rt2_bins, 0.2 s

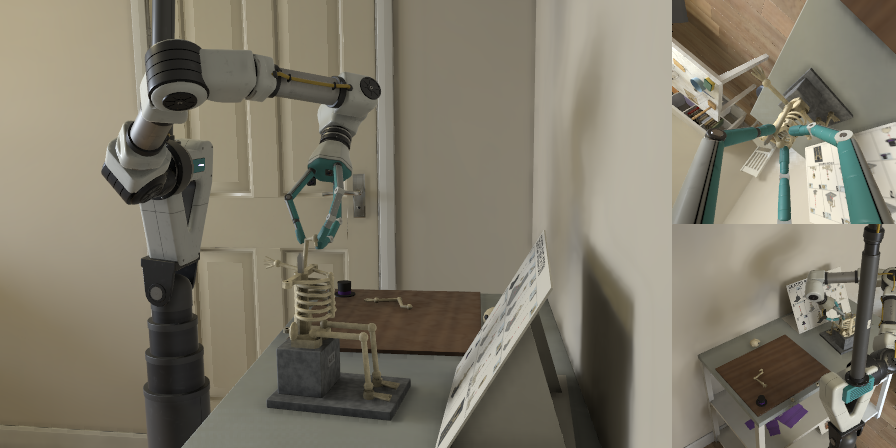R 491 -348 253, -1 -65 -76, 97 18 -16, 27, tips 0 -21 199, 13 7 198, -20 12 199. Camera 897 -1583 485, -28 95 -16, 96 28 -3

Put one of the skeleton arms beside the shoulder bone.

0 128 125 119 124 129 127 237 128 128 128 128 128 128 128 128 128
